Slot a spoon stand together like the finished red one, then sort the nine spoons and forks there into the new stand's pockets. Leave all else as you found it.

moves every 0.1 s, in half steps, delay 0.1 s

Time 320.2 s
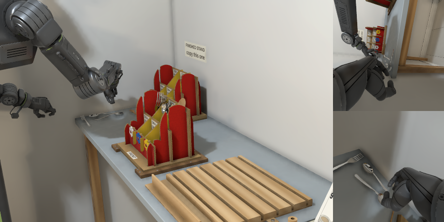C518 R430643732513599506457500590006t514526590i515553592m505536562r492534556l482533550e426592636 L366643703506579561401513492006t514474591i515447592m505464562r492466555l482467550e275586649

hold
R503502497500500500500
hold
hold
R499498498
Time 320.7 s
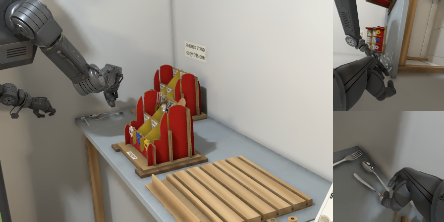C518 R431646733512599505458500591006t514526590i515553592m505536562r492534556l482533550e426591638 L366643703506579561401513492006t514474591i515447592m505464562r492466555l482467550e275586649

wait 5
R501498497
hold
hold
R501512497
R501526497
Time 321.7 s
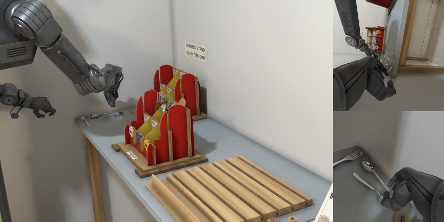C518 R431646733512599505458500591006t514526590i515553592m505536562r492534556l482533550e426591638 L366643703506579561401513492006t514474591i515447592m505464562r492466555l482467550e275586649

R499536498e500496506
R497538497e505494509
R499536496e505492509
R501532496e503492509
R501520497
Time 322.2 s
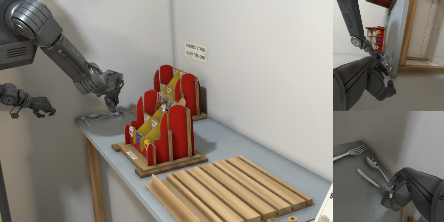C518 R431653733512599505458500591006t514526590i515553592m505536562r492534556l482533550e426590640 L366643703506579561401513492006t514474591i515447592m505464562r492466555l482467550e275586649

R499508498
hold
Rt500502500i500497500
Rt500504500i500495500
Rt500504500
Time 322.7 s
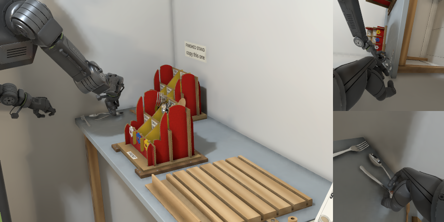C518 R431656732512599505458500591005t514526590i515553592m505536562r492534556l482533550e426589641 L366643703506579561401513492006t514474591i515447592m505464562r492466555l482467550e275586649

Rt500503500i501495500
Rt500502500i501495500
Rt500502500i501495500
Rt500503500i500495499
Rt500499500i500499499
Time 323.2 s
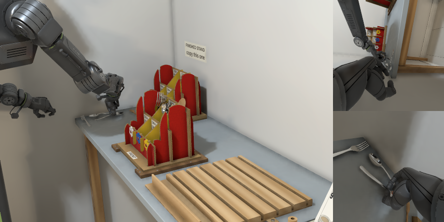C518 R431656732512599505458500591000t515530590i516547592m505536562r492534556l482533550e426589641 L366643703506579561401513492006t514474591i515447592m505464562r492466555l482467550e275586649

Rt500502498i500497498m500501499r500500499
Rt501503497i501496497m500500497r500500497l501500498
hold
Rt501504498m500500497
Rt500504499i500497499m500500497r500500498l500500498
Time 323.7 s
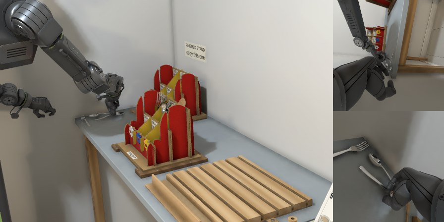C518 R431656732512599505458500591000t515531589i516544591m505536560r492534553l482533548e426589641 L366643703506579561401513492006t514474591i515447592m505464562r492466555l482467550e275586649

Rr500500498
Rm500500497r500500498l500500498
hold
R499498498m500500498r500500498l500501498
R499484498
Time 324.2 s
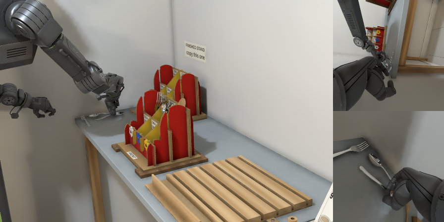C518 R431656732512599505458500591000t515531590i516544591m505536556r492534551l482533546e426589641 L366643703506579561401513492006t514474591i515447592m505464562r492466555l482467550e275586649

R499470498m500501499r500501498
R500460500
R499460498
R499472498
Rr499501499
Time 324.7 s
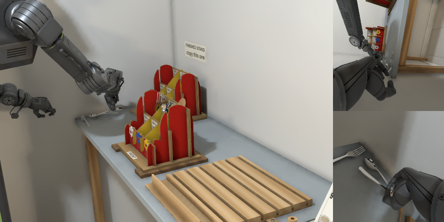C518 R431650732513599505458500591000t514532590i516544591m505537555r492535549l482534544e428590639 L366643703506579561401513492006t514474591i515447592m505464562r492466555l482467550e275586649

hold
hold
R499498498
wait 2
R502488482505498490500
R503478465511496482500
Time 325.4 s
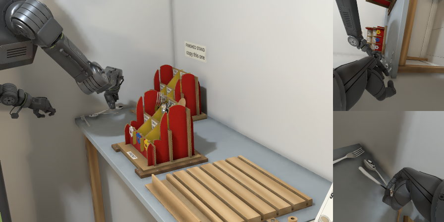C518 R431648732513599506458500591000t514532590i516544591m505537555r491535548l482534544e429589638 L366643703506579561401513492006t514474591i515447592m505464562r492466555l482467550e275586649

R505466446518494473500
R504460435521492468500
R504458429521492463500
R506458429523492463500
R506456429523490463500
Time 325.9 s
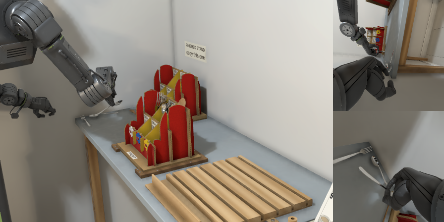C518 R433641721534592520453498588000t514532590i516544592m505537555r491535548l482534544e433596621 L366643703506579561401513492006t514474591i515447592m505464562r492466555l482467550e275586649

R507454428523490463500
R510452423523492463500
R513450420524492465500
R516446415524492465500
R519442411526490464500
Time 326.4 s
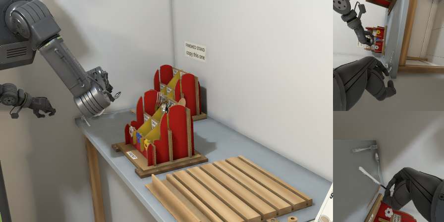C518 R436630705555574539446496584000t514532590i516544592m505537555r491535548l482534544e435598598 L366643703506579561401513492006t514474591i515447592m505464562r492466555l482467550e275586649

R520440409526490464500
R522440408528490465500
R525442405526492466500
R528444400526492466500
R532450394525492466500
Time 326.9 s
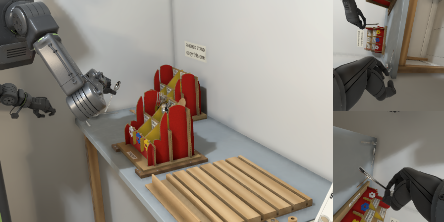C518 R442616685568548556439494579000t514532590i516544592m505537555r491535548l482534544e435592572 L366643703506579561401513492006t514474591i515447592m505464562r492466555l482467550e275586649

R536456389523492469500
R540466385521492474500
R543474382518494479500
R546480381514496480500
R550484380513496481500
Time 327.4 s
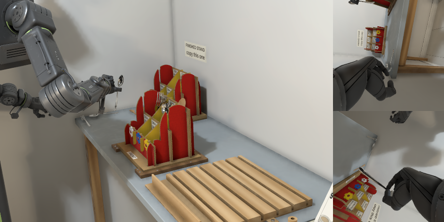C518 R450606660571525566433493574000t514532590i516544592m505537555r491535548l482534544e425579546 L366643703506579561401513492006t514474591i515447592m505464562r492466555l482467550e275586649

R555486382511498484500
R560488385511498488500
R567492387
R572494389
R574494393e491464480
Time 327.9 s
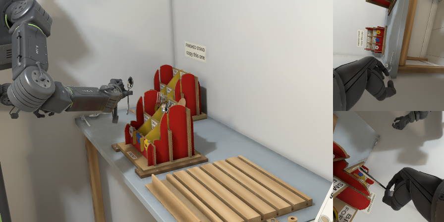C518 R463603635570513570430494571000t514531590i516544592m505537555r491535548l482534544e409570534 L366643703506579561401513492006t514474591i515447592m505464562r492466555l482467550e275586649

R574494399e501470485
R562494416e505478490
R548496435e504488494
R527498461e501494497
R513498483
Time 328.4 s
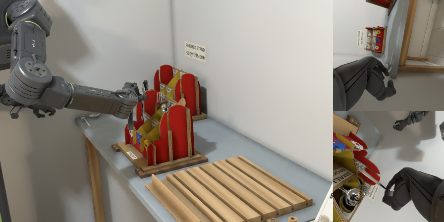C518 R477602616570513570430494571000t514531590i516544592m505537555r491535548l482534544e409564531 L366643703506579561401513492006t514474591i515447592m505464562r492466555l482467550e275586649

hold
hold
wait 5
R497500505
hold
hold
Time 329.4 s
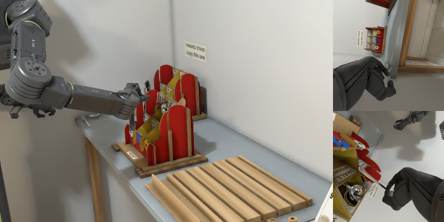C518 R478602615571513569431494572000t514531590i516544592m505537555r491535548l482534544e409563530 L366643703506579561401513492006t514474591i515447592m505464562r492466555l482467550e275586649

hold
R504510511492500503500
R507524521485500505500
R503548522485500507500
R495568516
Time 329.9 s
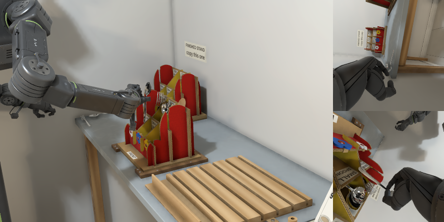C518 R478605617571518569431496572000t514531590i516544592m505537555r491535548l482534544e411563531 L366643703506579561401513492006t514474591i515447592m505464562r492466555l482467550e275586649

R487582511
R484586508498500501500
R483582506
R485576505
R489562504
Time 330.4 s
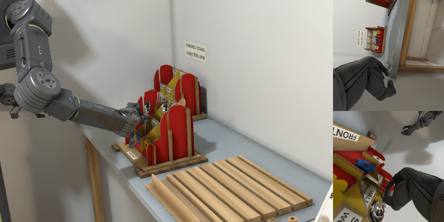C518 R476623619571520568431497572000t514531590i516544592m505537555r491535548l482534544e412571536 L366643703506579561401513492006t514474591i515447592m505464562r492466555l482467550e275586649

R492546503t500503498i500498499
R494526502t500501500i500499500
Rt500499500i500501500
R498502501t500498500
Rt500498500i500503500
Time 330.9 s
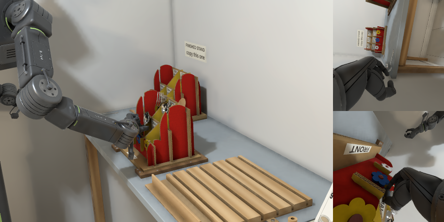C518 R475631619570520568431497572000t514531590i516544592m505537555r491535548l482534544e411577539 L366643703506579561401513492006t514474591i515447592m505464562r492466555l482467550e275586649

Rt500496500i499505500m500500501r500500501l500500501
Rt500495500i499507500m500499504r500499504
Rt500497500i499506500m500500505r500499503
Rm500500505l501498503
Rm500500504r500500502
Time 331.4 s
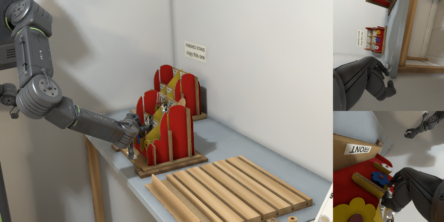C518 R475631619570520568431497572005t514526590i515551592m505537558r491534551l482534545e411577539 L366643703506579561401513492006t514474591i515447592m505464562r492466555l482467550e275586649

hold
hold
R483492487m500500501r500500502l500500501
R465482470l500500501
R447460456l500500501
R440442459r500500501l500500501
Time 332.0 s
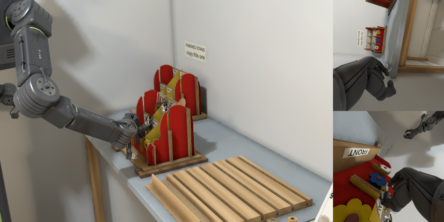C518 R472630617570521568431497572006t514526590i515553592m505536562r491534554l482532548e409575537 L366643703506579561401513492006t514474591i515447592m505464562r492466555l482467550e275586649

R455442486506492498500r500500501
R477452518513484496500
R503466552521476493500l500501501
R514476567525476492500
R498480549525486492500
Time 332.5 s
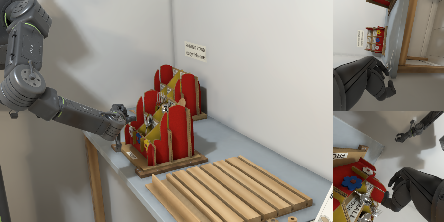C518 R464619616565515574426494567006t514526590i515553592m505536562r491534555l482532549e405569533 L365643703506579561401513492006t514474591i515447592m505464562r492466555l482467550e275586649

R473482522523496492500
R467486503515502495500
hold
hold
hold
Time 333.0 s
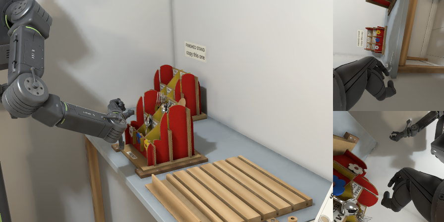C518 R461615621562501579422488561006t514526590i515553592m505536562r491534555l482533550e403575536 L365643703506579561401513492006t514474591i515447592m505464562r492466555l482467550e275586649

hold
hold
B500499499
B499494494
B498484486
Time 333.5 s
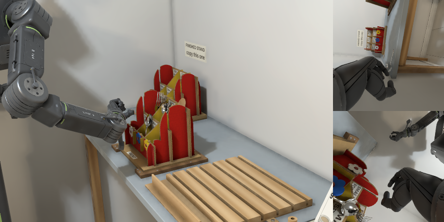C518 R461615621562501579422488562006t514526590i515553592m505536562r491534555l482533550e403575536 L366643703506579561401513492006t514474591i515447592m505464562r492466555l482467550e275586649

B497472475
B496462465
B495454457
B493447452
B492443448
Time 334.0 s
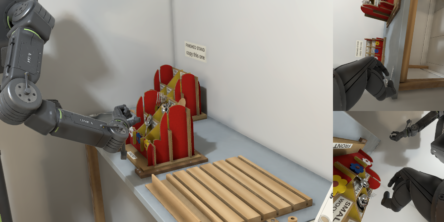C518 R470615597570501572429488569006t514526590i515553592m505536562r491534555l482533550e403575518 L383643688512579560401513502006t514474591i515447592m505464562r492466555l482467550e288586643

B492441445
B492442445
B493444448
B494449453
B495456460
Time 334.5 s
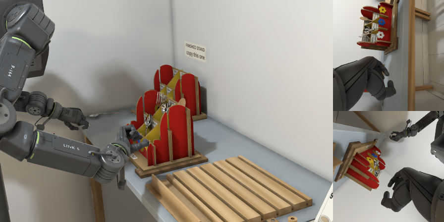C518 R479615546583501556444488582006t514526590i515553592m505536562r491534555l482533550e398575482 L413643652524579557403513522006t514474591i515447592m505464562r492466555l482467550e310586629

B496466468
B497476477
B498487488
hold
hold
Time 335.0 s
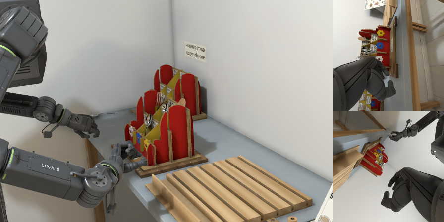C518 R480615518588501547453488588006t514526590i515553592m505536562r491534555l482533550e392575464 L425643631530579554406513532006t514474591i515447592m505464562r492466555l482467550e320586619

hold
hold
hold
hold
hold
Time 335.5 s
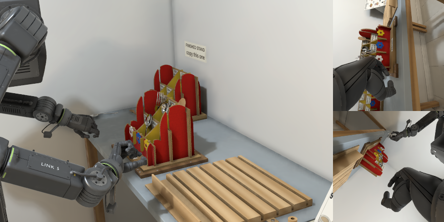C518 R480615519588501547453488588006t514526590i515553592m505536562r491534555l482533550e392575464 L425643632530579554406513532006t514474591i515447592m505464562r492466555l482467550e320586619

hold
L506502536494494496500
L513504570489488493500
L520506603484484489500
L522508623478480486500
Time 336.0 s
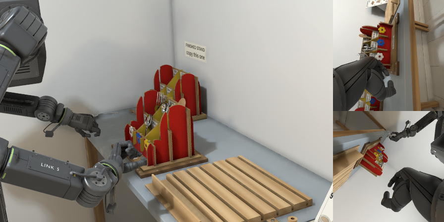C518 R480615519588501547453488588006t514526590i515553592m505536562r491534555l482533550e392575464 L426643635530579553406515530006t514474591i515447592m505464562r492466555l482467550e321587622

L522508634478476484500
L521504637476472485500
L516500634478468486500
L509496628478464486500
L503494617479460488500
